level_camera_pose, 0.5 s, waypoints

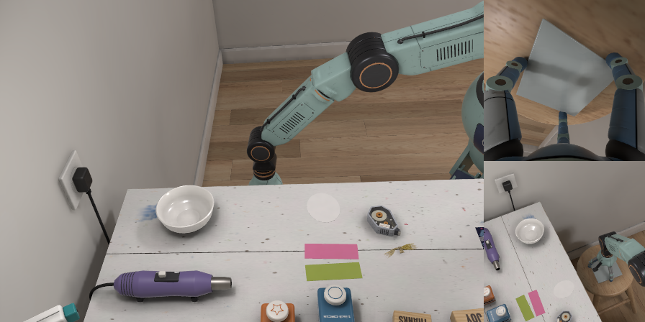R -23 1047 996, 0 100 0, -99 0 12, 136, tips 0 -71 149, 69 36 148, -70 37 147. Camera 1512, -6 65 76, 100 9 0
R494762499500600500401500512136t500500500i500500500m500500500

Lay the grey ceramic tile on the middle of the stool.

R494762499500600500401500512142t500491498i506504497m494504497
